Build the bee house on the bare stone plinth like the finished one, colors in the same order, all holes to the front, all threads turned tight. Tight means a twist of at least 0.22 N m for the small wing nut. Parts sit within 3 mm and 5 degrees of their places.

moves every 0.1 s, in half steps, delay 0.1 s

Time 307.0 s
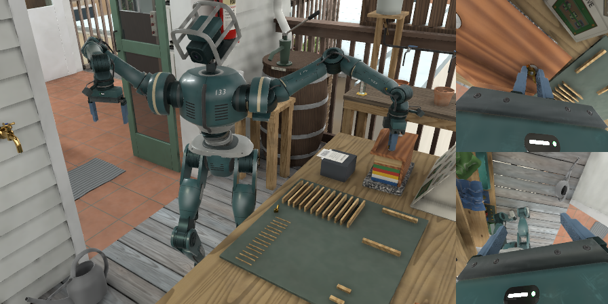C529 R388654592500600500403500523110e361605663 L653691599500600500475500403020e602620652

L501498498500612500500
L501500498500614500500
L501500498498612499500e508526512
L499500497498614499500
L498500499498612499500
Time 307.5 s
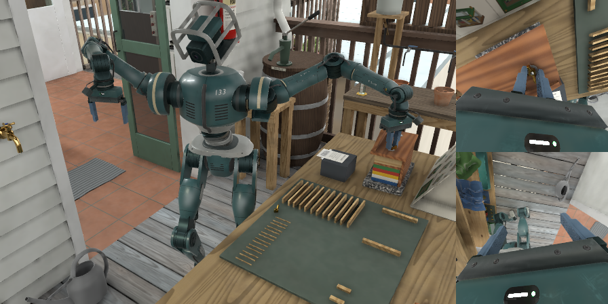C529 R388654592500600500403500523110e361605663 L653691599500600500404500474020e604626655

L498500499500614500500
L498500499500614500500
L500500500500598500500
L500500500500520500500e501508503
L500500500500436500526
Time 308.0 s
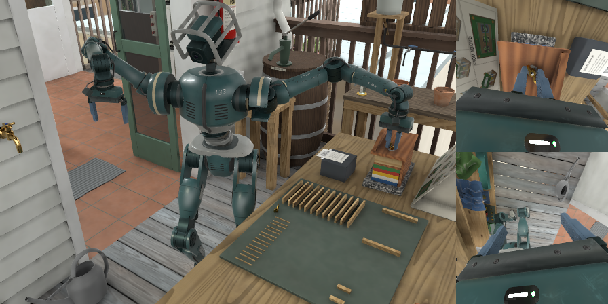C529 R388654592499600500403500523110e361605663 L653691599500600500426500567020e605630657

L500500500500396500500
L500500500500388500500
L500500500499388502500e496484494
L500500500499388502500
L500500500500386500500
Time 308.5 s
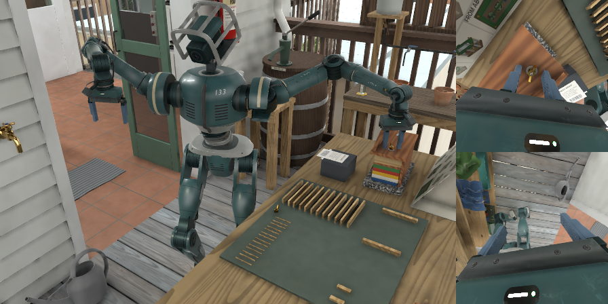C529 R388654592500600500403500523110e361605663 L653691599500600499400500492046e604627656

L500500500502388501500
L500500500501390503500e495484491
L500502500499388502500
L500502500500386500500
L499500502502388501500
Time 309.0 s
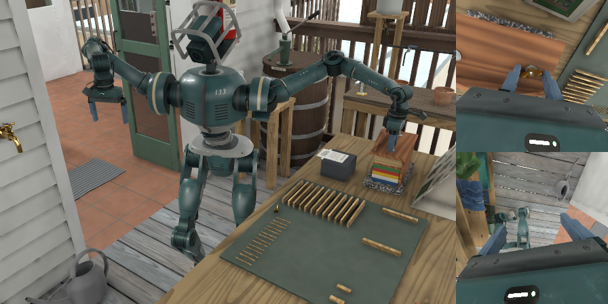C529 R388654592499600500403500523110e361605663 L653692599500600499457499409046e603622653

L499500502500388500500
L500500500500394500473e492482488
L500500500500432500500
L501500498500482500500
L500500500500542500500
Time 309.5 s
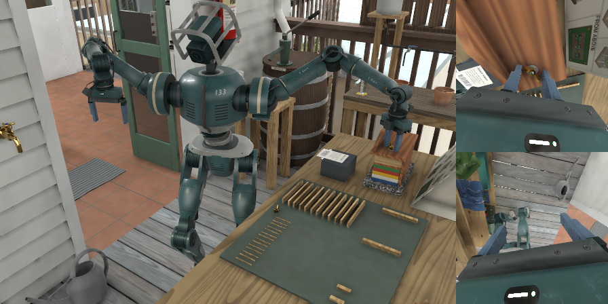C529 R388654592500600500403500523110e361605663 L653692599500600500545500411036e601616649

L501500503500588500500
L500500500500610500500
L500500500501614498500
L501500498498612499500
L501500498498614499500e508528516
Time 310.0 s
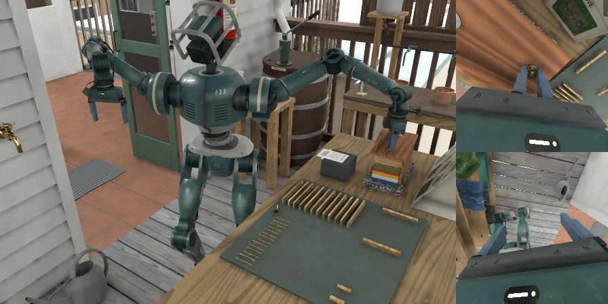C529 R388654592500600500403500523110e361605663 L653692599500600500475500403019e602620652

L501500498498614499500
L501500498500614500500
L501500498498612499500
L501500498498612499500
L498500499499612497500e507522509
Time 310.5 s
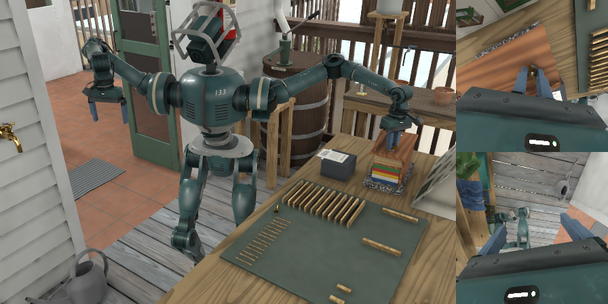C529 R388654592500600500403500523110e361605663 L653692599500600500403500474019e604626655

L498500499501612498500
L498500499500612500500
L500500500500598500500
L500500500500520500500
L500500500499436502527e499494497
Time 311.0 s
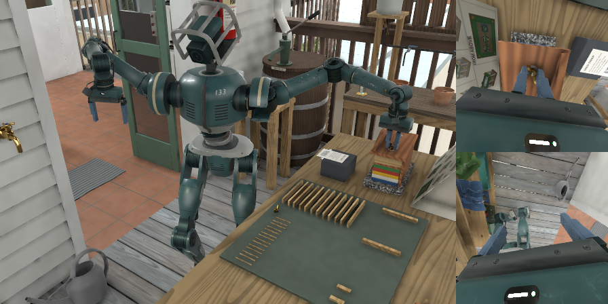C529 R388654592499600500403500523110e361605663 L653692599500600500426500568019e605631657

L500500500499396502500
L500500500500388500500
L500500500500388500500e496482494
L500500500500388500500
L500500500499388502500
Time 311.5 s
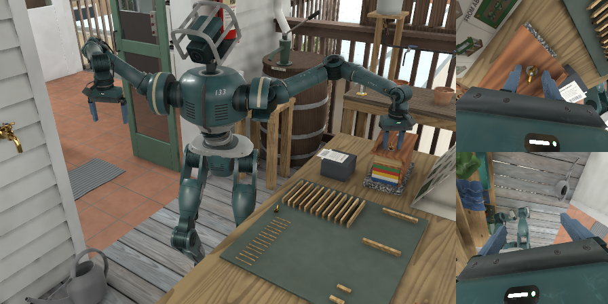C529 R388654592500600500403500523110e361605663 L653692599500600499400500491046e604627656

L500500500499388502500
L500500500502388501500e495484491
L500500500502388501500
L500500500499388502500
L499500502500388500500
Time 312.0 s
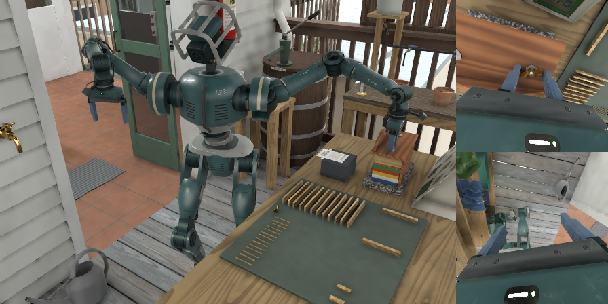C529 R388654592499600500403500523110e361605663 L653692599500600500457500410046e603622653

L499500502500388500500
L500500500499396502473
L500500500499432502500
L500500500502474501500
hold
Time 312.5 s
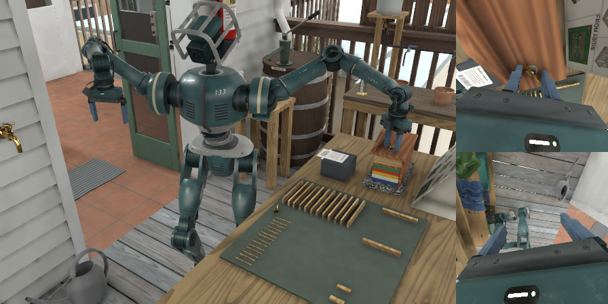C529 R388654592499600500403500523110e361605663 L653692599500600499545499411034e601616649

hold
L500500500
hold
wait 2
L500500500498546499500e505514513
L500500500498592499500
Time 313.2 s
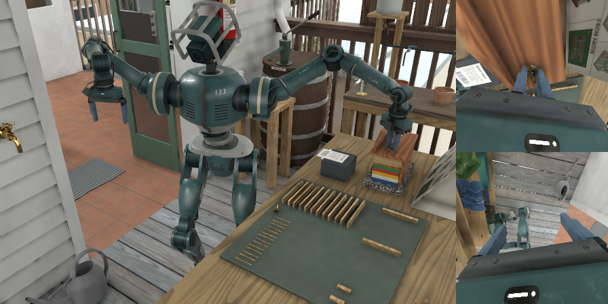C529 R388654592499600500403500523110e361605663 L653692599500600500547500412020e601616649

L500500500500612500500
L500500500500614500500
L500500500500614500500e509528515
L501500498500612500500
L501500498498614499500
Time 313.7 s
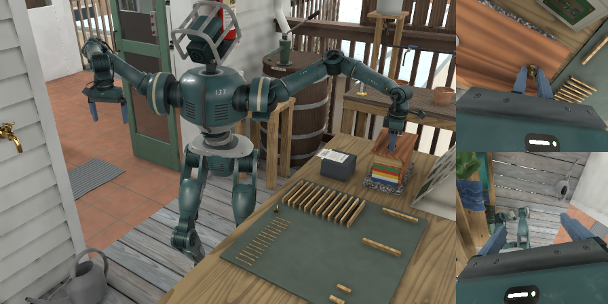C529 R388654592500600500403500523110e361605663 L653692599499600500455500411020e603622653

L501500498498612499500
L501500498500612500500
L499500497500612500500
L498500499500614500500e507524509
L498500499500614500500
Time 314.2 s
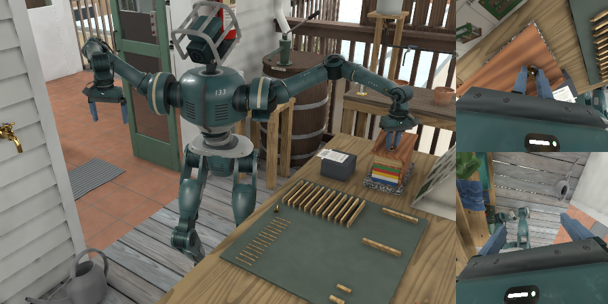C529 R388654592499600500403500523110e361605663 L653692599500600501400500494020e604627655

L500500500499614502500
L500500500499598502500
L500500500500520500500
L500500500500436500526
L500500500500394500500e497488497
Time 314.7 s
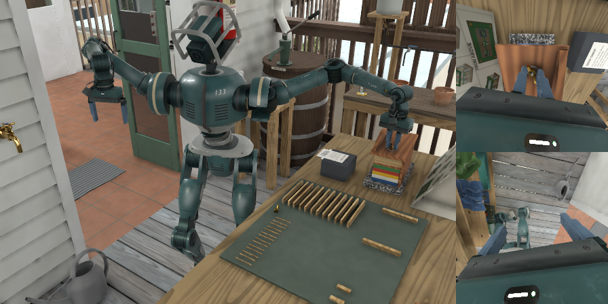C529 R388654592499600500403500523110e361605663 L653692599500600501424499565019e605631656

L500500500500386500500
L500500500500388500500
L500500500500388500500
L500500500500388500500e495484496
L500500500500388500500
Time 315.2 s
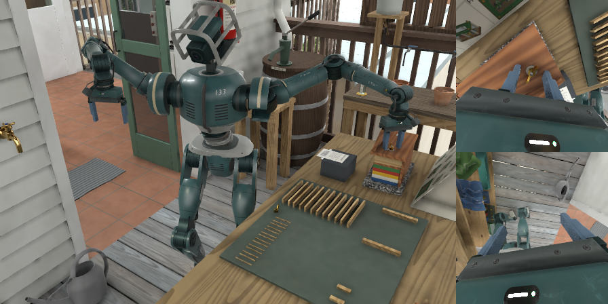C529 R388654592499600500403500523110e361605663 L653692599499600500404500471046e604626655

L500500500500388500500
L500500500500388500500
L500500500500388500500
L500502500500388500500e494482489
L500500500500388500500
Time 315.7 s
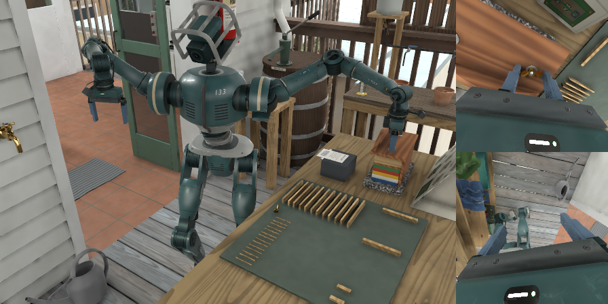C529 R388654592499600500403500523110e361605663 L653692599500600500477500403046e602621652

L500500500500394500473
L499500502500434500500
L500500500500482500500
L499500497499542502500
L501500503500590500500
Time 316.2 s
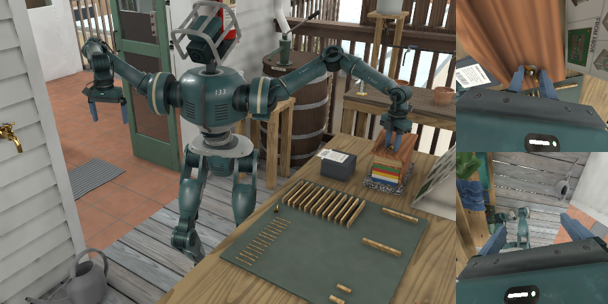C529 R388654592499600500403500523110e361605663 L653692599500600499546499411026e601617650

L500500500500610500500e510528517
L500500500500612500500
L500500500500612500500
L501500498498614499500
L501500498498614499500
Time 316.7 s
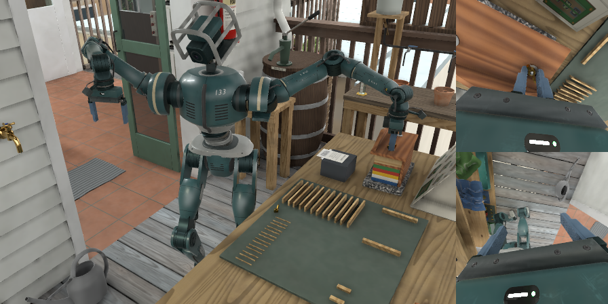C529 R388654592500600500403500523110e361605663 L653692599499600500455500411019e603623653

L501500498498614499500
L501500498500612500500e507524509
L501500498500614500500
L501500498498612499500
L501500498498614499500
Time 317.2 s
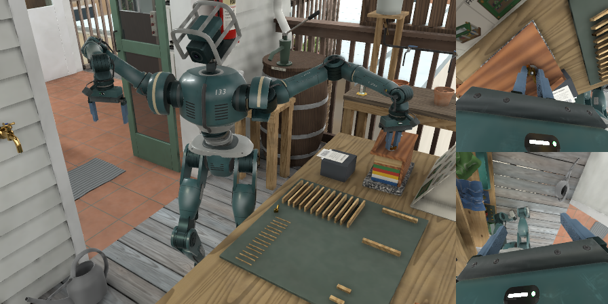C529 R388654592499600500403500523110e361605663 L653692600499600501400499494020e605628655

L501500498500612500500
L501500498500606500500e504522506
L499500497500568500500
hold
L499500497500506500500
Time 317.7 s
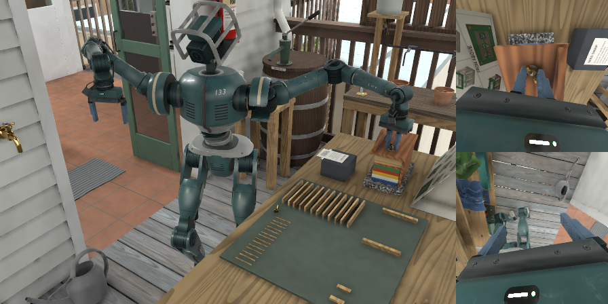C529 R388654592500600500403500523110e361605663 L653692600500600501433499575021e606632657

hold
hold
L501500498498514499500
L501500498499528502500
L499500497499534502500
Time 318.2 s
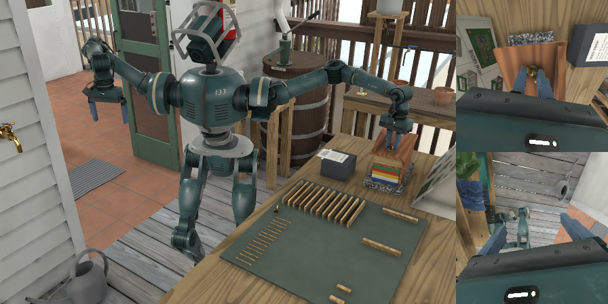C529 R388654592499600500403500523110e361605663 L653692599500600501438499578021e606633657

L499500497500534500500
L501500498500534500500
L501500498500534500500
L501500498500534500500
L501500498500534500500
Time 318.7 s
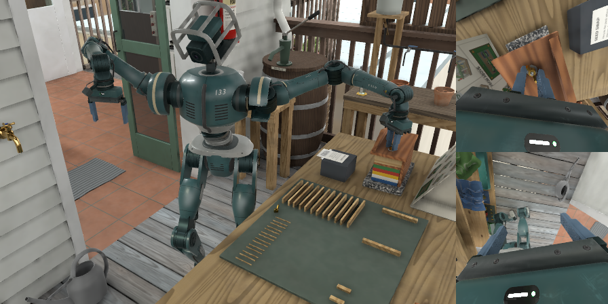C529 R388654592500600500403500523110e361605663 L653692599500600501464499593022e606633657

L501498498500534500500
L501498498500532500500
L501498498498522499500
hold
hold
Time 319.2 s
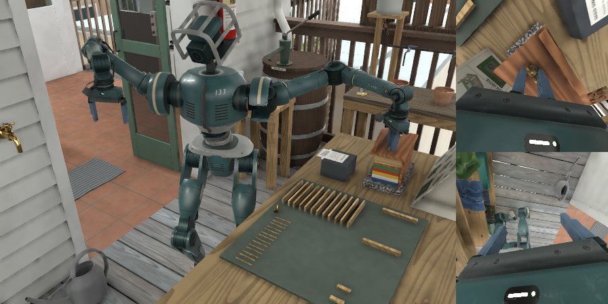C529 R388654592499600500403500523110e361605663 L653692599500600501489499599022e606634657

L501498498499514502500
L501498498499526502500
L501498498500530500500
L501498498498530499500
L501498498498530499500
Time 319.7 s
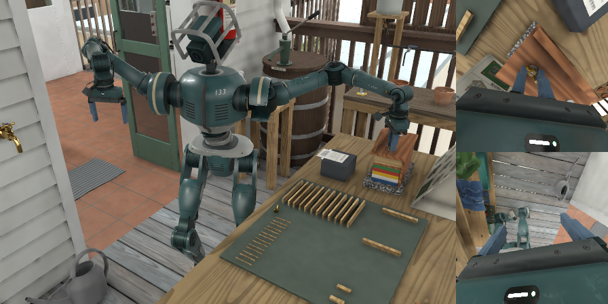C529 R388654592499600500403500523110e361605663 L653692599499600501504499600022e606634657

L501498498500530500500
L500498500500530500500e501508503
L501498498500530500500
L501498498500532500500
L501498498500532500500
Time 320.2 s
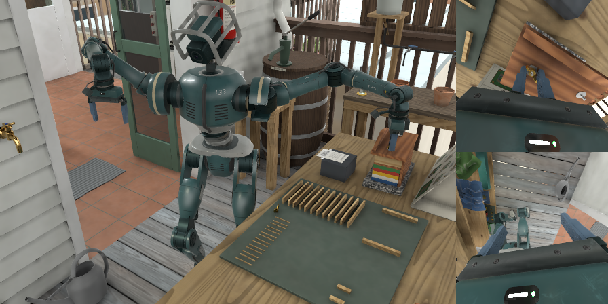C529 R388654592499600500403500523110e361605663 L653692599500600501529499596022e606636657

L501498498500532500500
L501498498499530502500
L501498498499530502500
L501498498498530499500
L501498498498520499500
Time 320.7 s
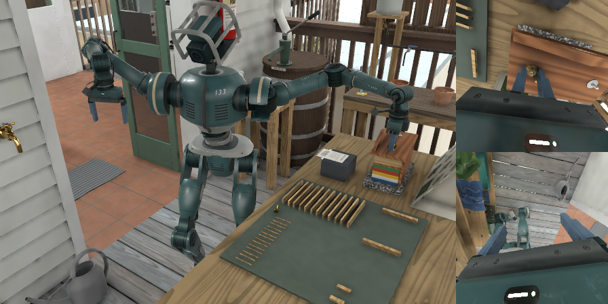C529 R388654592499600500403500523110e361605663 L653692599499600502553499585023e606636657

hold
hold
L501498498500456500500
L501498498500410500524e498494499
L498500499500390500500
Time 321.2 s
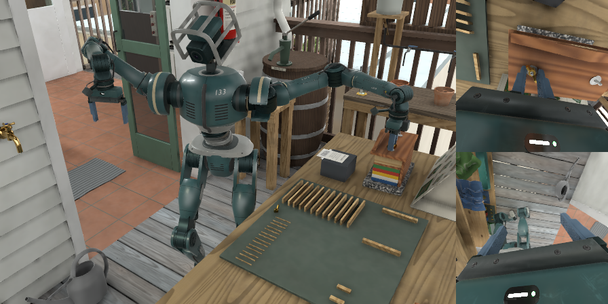C529 R388654592499600500403500523110e361605663 L653692599500600501550499587020e606636657

L499500502500386500500
L499500502501386498500e498490499
L500500500501388498500
L500500500500390500500
L500500500500388500500
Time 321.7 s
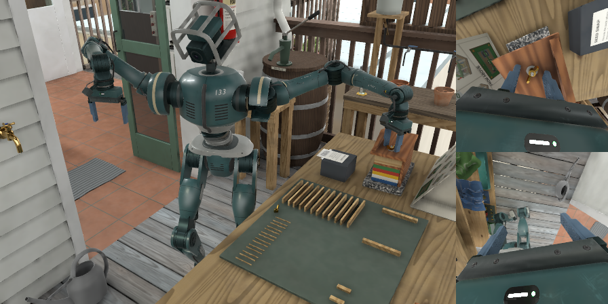C529 R388654592499600500403500523110e361605663 L653692599500600501450499587047e606633657

L500500500500388500500
L500500500500388500500e497488497
L500500500500388500500
L500500500500390500500
L500500500501388498500
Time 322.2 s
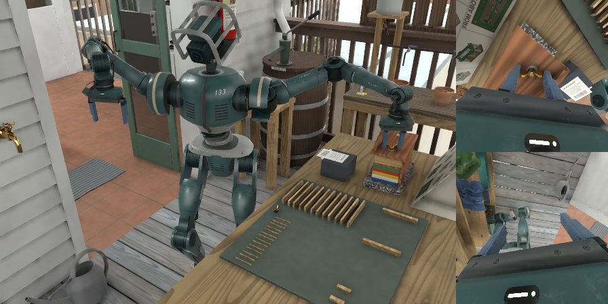C529 R388654592499600500403500523110e361605663 L653692599499600501400499501047e605629656

L500500500501388498500
L500500500500388500500e496484494
L500500500500396500473
L500502500500434500500
L500500500500472500500
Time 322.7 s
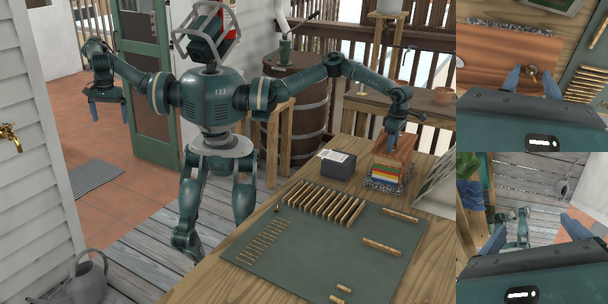C529 R388654592499600500403500523110e361605663 L653692599500600500447500415041e603623654

L500500500
hold
hold
hold
L500500500500514500500
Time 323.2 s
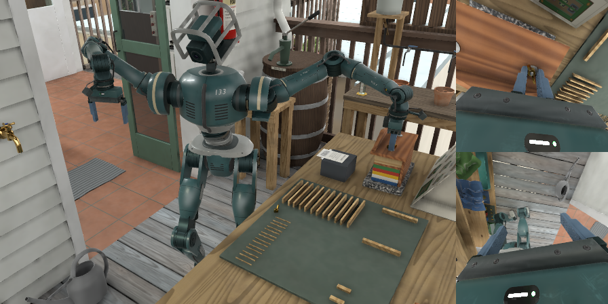C529 R388654592499600500403500523110e361605663 L653692599500600500458500409020e603623653

L500500500500528500500
L500500500500534500500
L498500499500532500500
L500500500500534500500
L500500500500534500500
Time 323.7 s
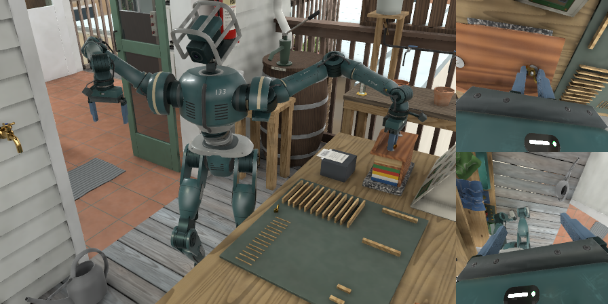C529 R388654592499600500403500523110e361605663 L653692599500600501437500422023e603624654

L501500498500526500500
L501500498500518500500
L501500498500514500500
L501500498500514500500
L501500498500514500500
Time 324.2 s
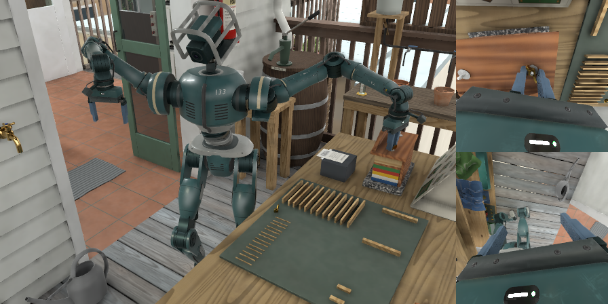C529 R388654592500600500403500523110e361605663 L653692599500600501424500435023e604625654

L501500498500514500500
L501500498500514500500
L501500498498514499500
L501500498498514499500
L501500498500514500500
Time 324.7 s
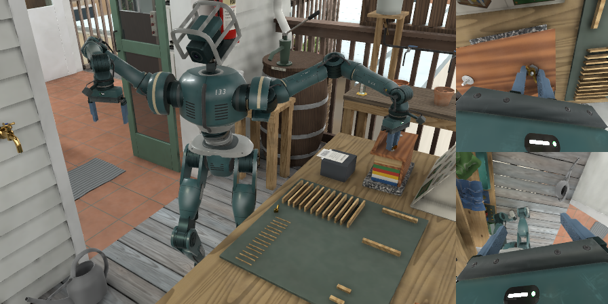C529 R388654592500600500403500523110e361605663 L653692599500600501418500443023e604625654

L501500498500514500500
L501500498500514500500
hold
hold
L499500497498516499500e502510505
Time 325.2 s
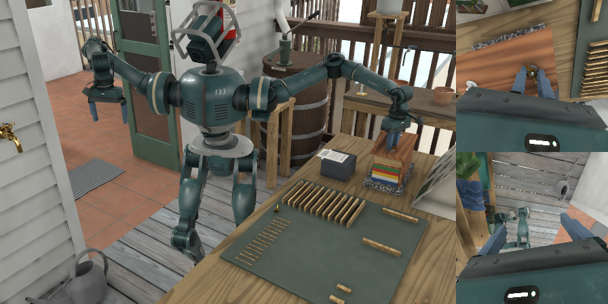C529 R388654592500600500403500523110e361605663 L653692599500600501413500450022e604625654

L499500497498528499500
L501500498500534500500
L501500498500534500500
L501500498500528500500
L499500497500520500500
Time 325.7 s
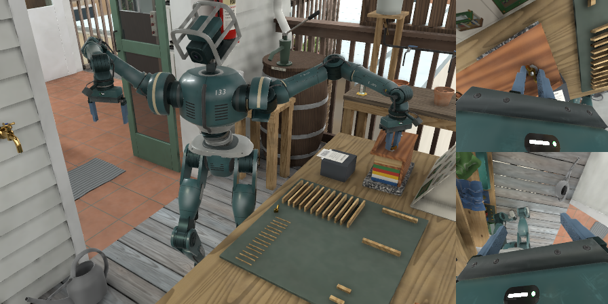C529 R388654592500600500403500523110e361605663 L653692599500600501404500470023e604627655

L499500497500516500500
L499500497500514500500
L499500497500514500500
L499500497499516502500
L499500497499516502500
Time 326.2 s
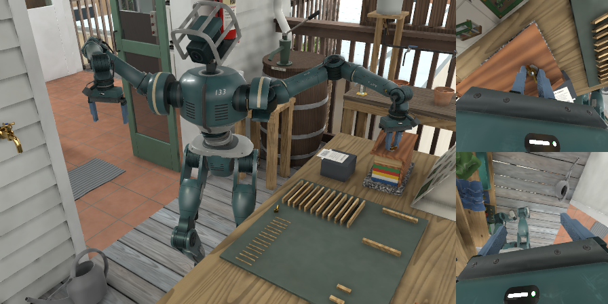C529 R388654592499600500403500523110e361605663 L653692599500600501402500481023e604627655

L501500498500514500500
L499500497500514500500
L499500497500514500500
L499500497500516500500
L499500497498516499500
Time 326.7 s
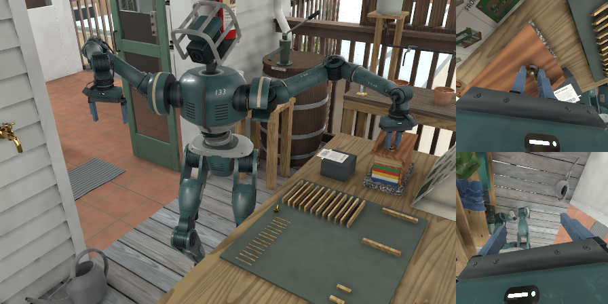C529 R388654592499600500403500523110e361605663 L653692599500600501400500491023e605628655

L499500497498514499500
L501500498500514500500
L501500498500516500500
L499500497500516500500
L499500497500514500500
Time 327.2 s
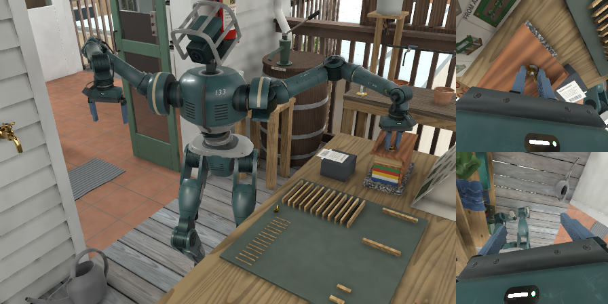C529 R388654592500600500403500523110e361605663 L653692599500600501400500502024e605628655

L499500497499516502500
L499500497499524502500
L500498500500532500500
L501498498500536500500
L500500500500492500500
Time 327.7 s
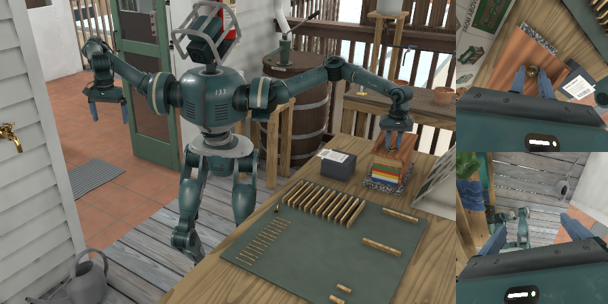C529 R388654592499600500403500523110e361605663 L653692599500600501402500518027e605629656

hold
hold
hold
hold
L500500500500494500508
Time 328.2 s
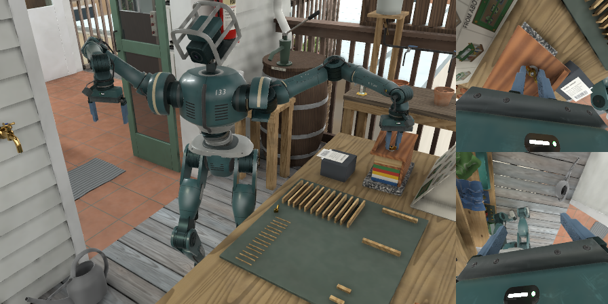C529 R388654592499600500403500523110e361605663 L653692599500600501401500511024e605628655

L500498500500486500500
L499496502500482500500
L500496500500482500500
L500498500500482500500
L500496500500482500500
